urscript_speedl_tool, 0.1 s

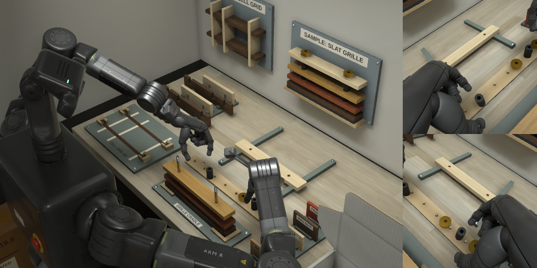R 79 1098 1172, -31 94 17, 52 2 85, 32, tips 15 14 124, 15 79 126, 7 43 74, -10 40 66, -22 39 60. L -71 1099 1347, 9 94 -34, -95 -2 -32, 32, tips 15 -14 124, 15 -79 126, 6 -44 74, -10 -40 66, -21 -39 59. Base. Camera 2040, -3 61 80, 100 6 0

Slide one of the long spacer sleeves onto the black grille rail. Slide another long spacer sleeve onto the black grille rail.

speedl(in_tool([-0.052, 0.070, 0.040, 0.05, 0.26, -0.30]), a=5) # right
rq_move(170) # right
set_thumb([0.000, 0.000, 0.000]) # right
set_index([0.000, 0.000, 0.000]) # right
set_middle([0.000, 0.000, 0.000]) # right
set_ring([0.000, 0.000, 0.000]) # right
set_little([0.000, 0.000, 0.000]) # right
speedl(in_tool([-0.035, -0.067, 0.040, -0.06, 0.33, 0.27]), a=5) # left
rq_move(170) # left
set_thumb([0.000, 0.000, 0.000]) # left
set_index([0.000, 0.000, 0.000]) # left
set_middle([0.000, 0.000, 0.000]) # left
set_ring([0.000, 0.000, 0.000]) # left
set_little([0.000, 0.000, 0.000]) # left
set_base([0.000, 0.000, 0.00])
